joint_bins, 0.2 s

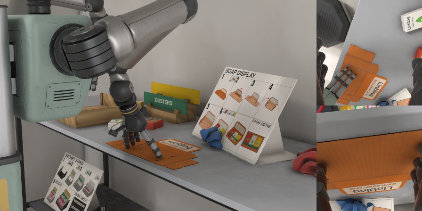R joints 112 -4 -122 126 -62 -23 127, 412 11 21, 42 5 -91, 0 100 6, 126, tips 0 -76 145, 23 75 146, 0 74 147, -23 74 147. L joints 147 52 -132 128 -76 29 -3, 415 287 209, -1 0 -100, 94 34 -1, 126, tips 0 76 145, 23 -74 147, 0 -74 147, -23 -74 147. Torso joints 680. Base. Camera -469 -1183 453, 61 77 -19, 79 -62 0

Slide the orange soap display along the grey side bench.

128 130 127 131 128 126 129 255 128 129 128 128 128 128 128 128 128 128 128 128 128 128 128 128 128 128 128 255 128 128 128 128 128 128 128 128 128 128 128 128 128 128 128 128
